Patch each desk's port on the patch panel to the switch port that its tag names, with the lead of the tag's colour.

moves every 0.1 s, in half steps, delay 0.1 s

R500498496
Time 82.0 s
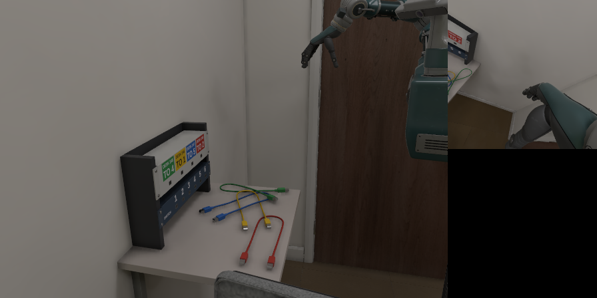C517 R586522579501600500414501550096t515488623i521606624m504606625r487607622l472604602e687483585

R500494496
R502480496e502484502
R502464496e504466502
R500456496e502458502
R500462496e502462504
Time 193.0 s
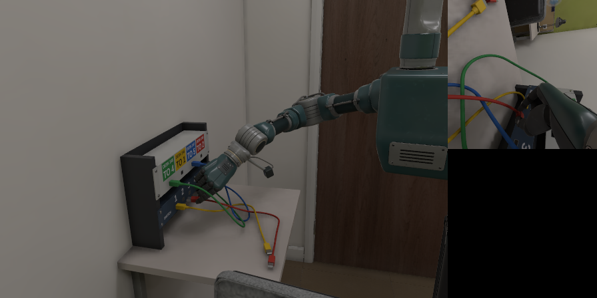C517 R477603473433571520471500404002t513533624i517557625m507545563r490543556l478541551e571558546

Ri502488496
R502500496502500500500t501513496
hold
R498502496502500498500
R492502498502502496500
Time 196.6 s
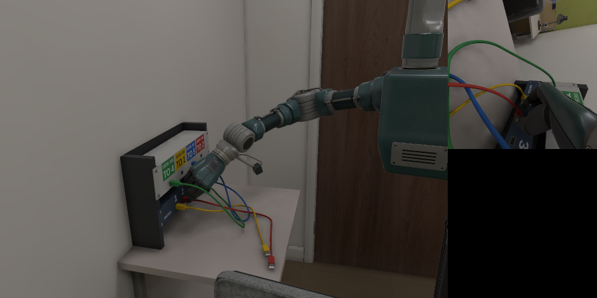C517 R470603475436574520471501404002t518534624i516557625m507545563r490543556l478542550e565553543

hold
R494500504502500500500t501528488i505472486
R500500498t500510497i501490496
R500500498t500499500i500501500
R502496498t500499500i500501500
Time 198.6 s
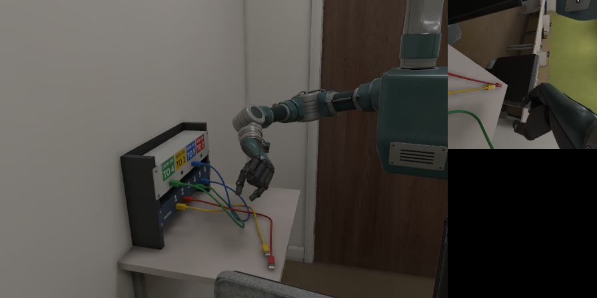C517 R509588447449570451570500428017t515524624i515570626m506543573r490541566l479539559e569555546

R546556443500444500500m500500501
R535572449500452500500
R525582457500462500500e473540445
R517578468500474500500e483532458
R509562480500484500500
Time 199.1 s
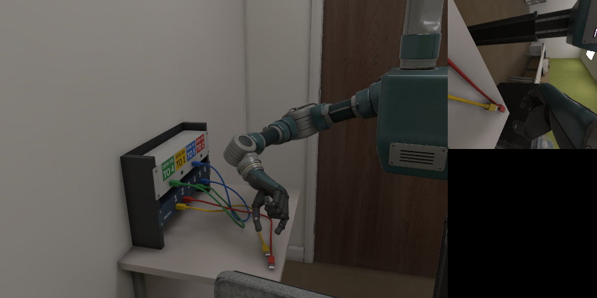C517 R521607432479569431596500471017t515524624i515570626m506543574r490541566l479539560e560565532

R504534490
R502512496502498500500
hold
hold
R500514494502498500500
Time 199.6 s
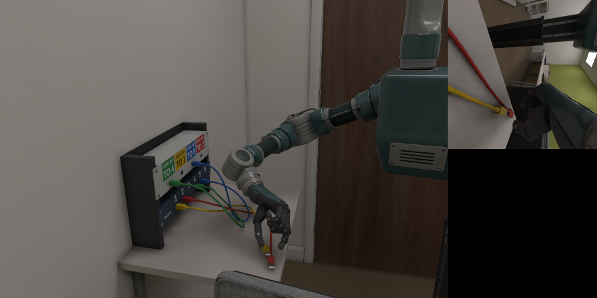C517 R522613430483570430597500476017t515524624i515570626m506543574r490541566l479539560e558569527

R498530490502494500500
R498536490
R500530492502498500500
R502516496
hold
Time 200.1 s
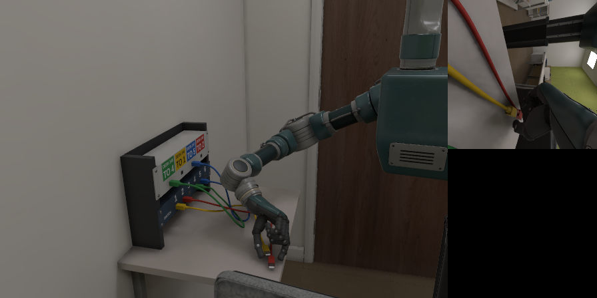C517 R521620429485571431598500479017t515524624i515570626m506543574r490541566l479539560e558572523

hold
R500500498
Rt500502500i500496500
Rt500504500i500494500
Ri500494500
Rt499504500i500493499
Rt499504500i500493499
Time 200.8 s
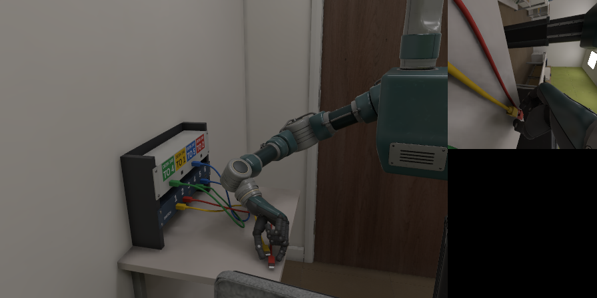C517 R521620429485571431598500479012t516527624i515565626m506543574r490541566l479539560e558572523

Ri501494500
Rt500504500
Rt500504500i500501500
Rt500502500i500496499
Rt501508497i501489496m500500498r500500498l500500498
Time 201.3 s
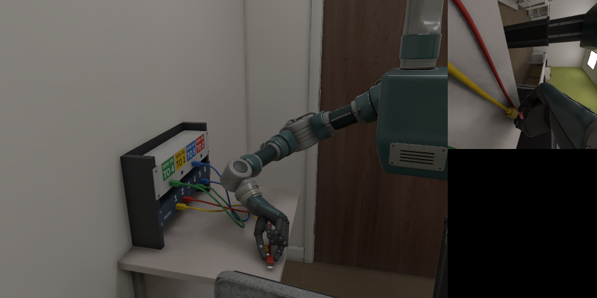C517 R521620429485571431598500479005t515531625i516559626m506543574r490541566l479539560e558572523

Rt502514495i503483494m500500497r500500497
Rt502516494i503483493m500500497l501500497
Rt502516495i503484494m500500497r500500497
Rm500500497r500500497l501501498
Rm500500497l501500498
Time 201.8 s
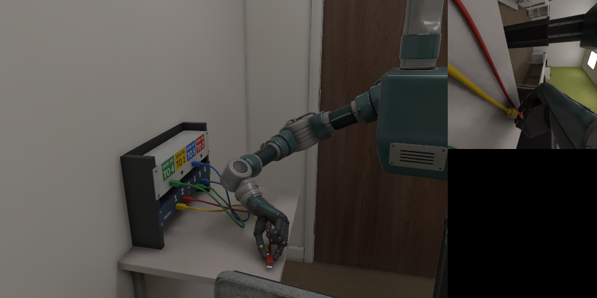C517 R521620429485571431598500479003t515532624i516557625m506544571r490540563l479539557e558572523

Rm500500497r500500497l500500498
hold
R502496500t503519493i503481492m500500497r500500497l500500498
R500470510500506500500t503521493i503479491m500500497l500501498e501482520
R497440524500514500500t503522492m500500497r499501498l500501498e509468540
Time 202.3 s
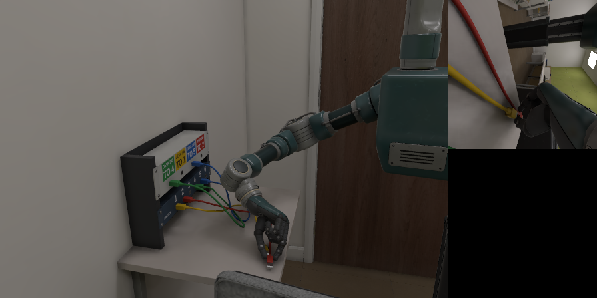C517 R521620429485571431598500479002t515532624i518557625m506544567r491540559l479540554e558572523

R497422542500522500500i500478490m500501498e522462559
R497416556500530500500t504514496i500485494m500501498r500501499l500501499e534458571
R494414564500534500500t504509498i500490497r500501499l500501499e542458573
R494416564500534500500t504509498e548458569
R494418564500534500500r500501499e550456563
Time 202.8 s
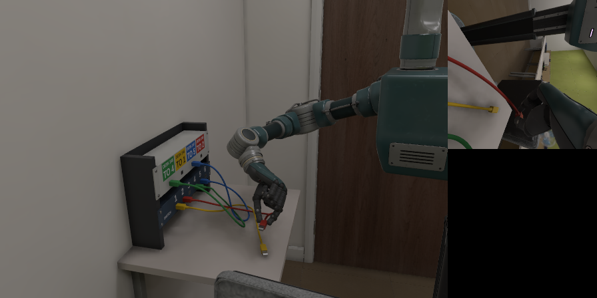C517 R519600442470571436590500457003t515532624i516557625m506545563r490541557l478541551e565562540

R490420566500536500500r500501499e552456557
R484430572500542500500e559456556
R478444575500546500500
R470460579500550500500
R464476581500552500500t500510497
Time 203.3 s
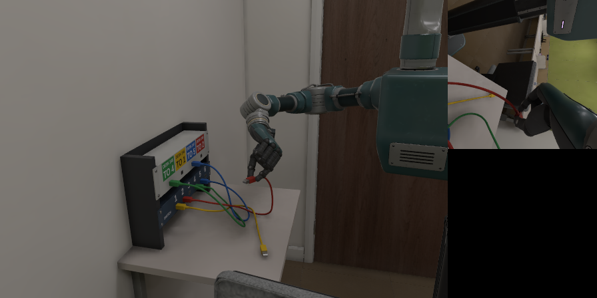C517 R515582460450571450571500430004t516532624i516557626m506545563r490543556l478542551e580550556

R460486581500554500500e555476529
R458492579500554500500e549470525
R458494577500554500500
R456496577502554500500
R456498575502554502500t500512496i502487495
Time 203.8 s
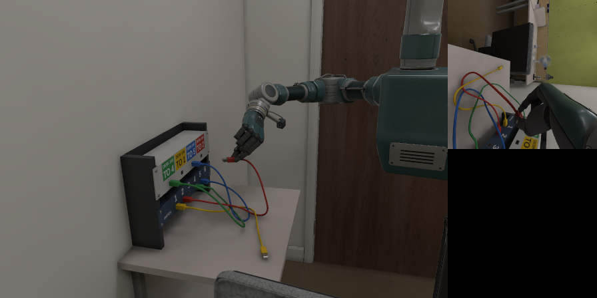C517 R503576486432571483524499403004t516532624i516557626m506545563r490543556l478542551e594543563

R456502571500552502500t501514495i503485494
R462512563500544500500t500516495i503483493
R469522551502536500500t501519494i504481492e500490500
R475530539502530500500t501521493i503479491e498492500
R481528528500522500500t502522492i502478490
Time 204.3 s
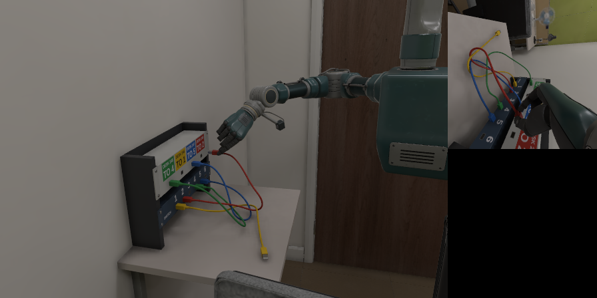C517 R492579506431571514481500402003t516532624i518557626m506545563r490543556l478542551e598538565

R490516514500512500500i497478489
R498506502t507513496i496484493
Rt508508498i500491496
hold
Rt501510497
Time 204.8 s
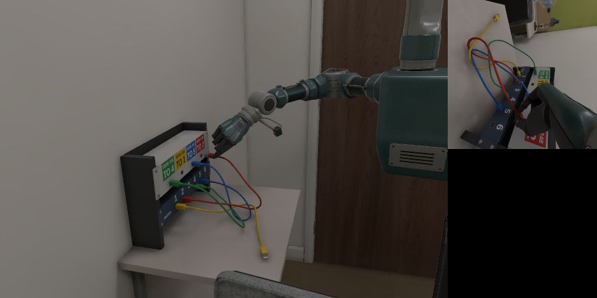C517 R489583511433571521471500404004t516532624i516557625m506545563r490543556l478542551e597538564

hold
hold
R500500494
hold
Rt498509498
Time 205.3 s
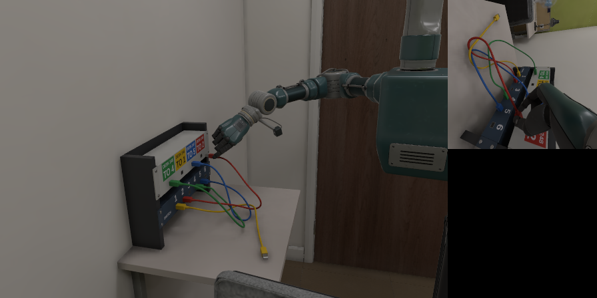C517 R489583511433571521471500404003t518532624i516558625m506545563r490543556l478542551e597538564

hold
R502498498
hold
hold
hold
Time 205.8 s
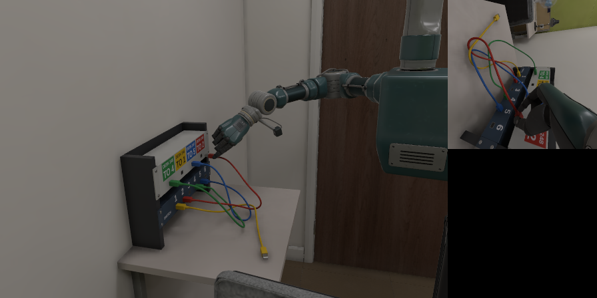C517 R489583511433571521471500404004t516532625i516557625m506545563r490543556l478542551e597538564

hold
hold
R494500498502500496500
R488500498502500492500
R486498498500500490500
R490498496500500492500
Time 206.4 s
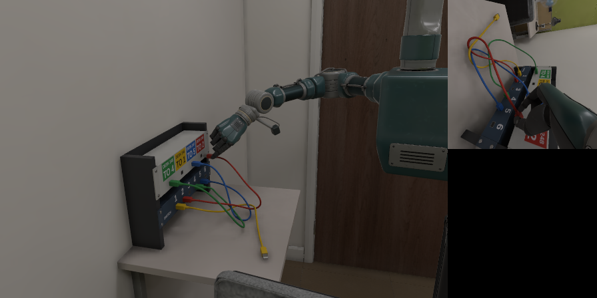C517 R487583511435573521471502404004t516532625i516557625m506545563r490543556l478542551e595537564

hold
hold
hold
R500500498t499510497
R498500500
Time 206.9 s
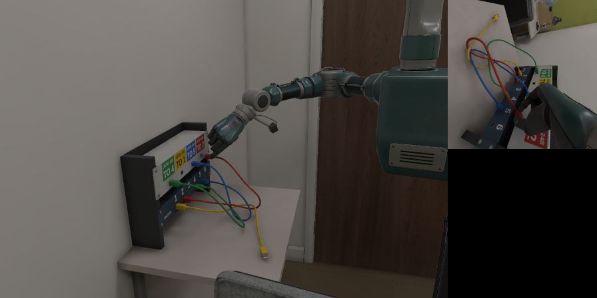C517 R486583511437575521471503404004t516532625i516557625m506545563r490543556l478542551e593537563

hold
R498500498
R496500498
R494498498
R494498498
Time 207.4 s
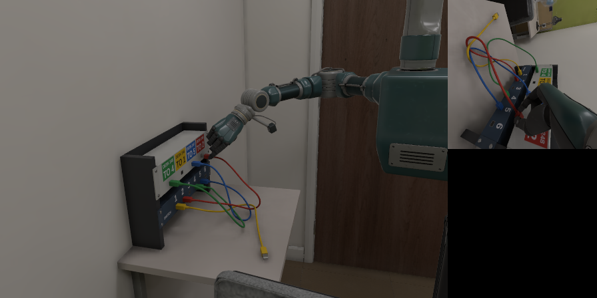C517 R485583511437575521471503404004t515532624i516557625m506545563r490543556l478542551e592537563

R494498500
Rt499512496i502488496
Rt499514495i502485495
R498500498t499517494i503483494
Rt500518493i504481492
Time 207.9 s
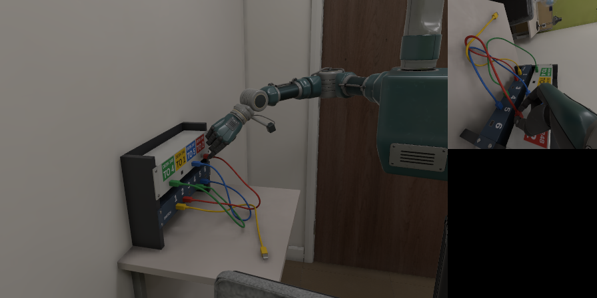C517 R485583511437575521471503404003t516533624i516557625m506545563r490543556l478542551e591537562

Rt501524490i505475488
R492498504t502534484i505465480
R490498506t502536482i504465479
R486498510i506464479
R484500510
